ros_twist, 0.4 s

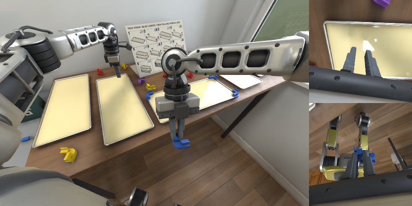R 296 7 975, -38 -20 -91, 46 -89 0, 12. L 583 380 955, 0 0 -100, -86 -51 0, 21. Base. Camera 118 24 1281, 67 21 -71, 29 -96 0

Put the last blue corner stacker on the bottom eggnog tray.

right_twist: {linear: {x: 0.000, y: 0.000, z: 0.000}, angular: {x: 0.00, y: 0.00, z: 0.00}}
right_gripper: {position: 0.000}
left_twist: {linear: {x: 0.000, y: 0.000, z: 0.000}, angular: {x: 0.00, y: 0.00, z: 0.00}}
left_gripper: {position: 0.021}
cmd_vel: {linear: {x: 0.190, y: 0.019}, angular: {z: 0.480}}
